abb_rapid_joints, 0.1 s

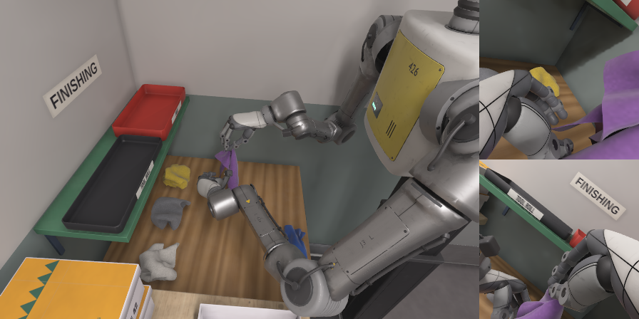R joints 0 17 -39 134 -21 -70 34, 502 -118 322, 41 7 -91, 89 16 42, 0, tips 18 47 133, 24 57 135, 7 58 136, -11 53 131. L joints 30 20 -64 86 46 -20 67, 541 -133 159, -31 -82 -48, -95 27 15, 29, tips 15 -28 134, 25 -72 135, 7 -73 135, -11 -73 131. Torso joints 938. Base. Camera 437 574 885, 3 -75 -66, -100 -8 4
T_ROB_R: MoveAbsJ [-0.5,17.2,-39.3,133.8,-20.9,-69.9,34.5], vmax, fine, tool0;
T_ROB_R: g_MoveTo 0.0;
T_ROB_R: Set_thumb [18.1,47.1,132.6];
T_ROB_R: Set_index [24.0,56.9,134.6];
T_ROB_R: Set_middle [6.6,57.9,135.9];
T_ROB_R: Set_ring [-11.3,52.6,130.8];
T_ROB_L: MoveAbsJ [30.0,20.1,-64.2,86.5,45.9,-19.9,67.4], vmax, fine, tool0;
T_ROB_L: g_MoveTo 28.6;
T_ROB_L: Set_thumb [14.8,-27.7,133.8];
T_ROB_L: Set_index [24.7,-72.3,135.4];
T_ROB_L: Set_middle [6.5,-72.7,135.3];
T_ROB_L: Set_ring [-11.1,-73.0,131.2];
Set_torso [938.0];
Set_base [0.0,0.0,0.0];

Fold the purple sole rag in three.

T_ROB_R: Set_thumb [19.1,59.1,127.7];
T_ROB_R: Set_index [22.8,49.5,131.5];
T_ROB_R: Set_middle [6.1,52.5,132.4];
T_ROB_R: Set_ring [-11.4,53.1,131.3];
T_ROB_L: g_MoveTo 21.9;
T_ROB_L: Set_thumb [14.8,-30.5,133.8];
T_ROB_L: Set_index [24.7,-67.4,135.4];
T_ROB_L: Set_middle [6.5,-67.8,135.3];
T_ROB_L: Set_ring [-11.1,-68.1,131.2];
Set_base [0.1,0.0,0.0];
